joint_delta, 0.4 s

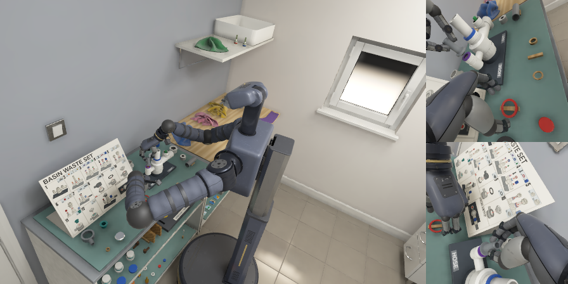R joints 47 13 -48 102 36 -85 18, 534 27 184, 0 0 -100, 77 64 0, 9, tips 15 33 124, 24 58 125, 6 56 126, -10 43 56, -22 42 51. L joints 69 55 -96 105 88 -37 -26, 469 151 71, 0 0 -100, -34 94 0, 58, tips 15 -10 124, 24 -83 126, 6 -83 125, -10 -40 66, -22 -39 59. Torso joints 726. Base. Camera -96 983 1131, 23 -79 -57, -92 -37 14

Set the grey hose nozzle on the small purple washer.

R494504499494498511494491t500511497i499495498m500494498r500500500l500500500 Lt500500501i500500500m500500501r500500500l500500500 B500500500
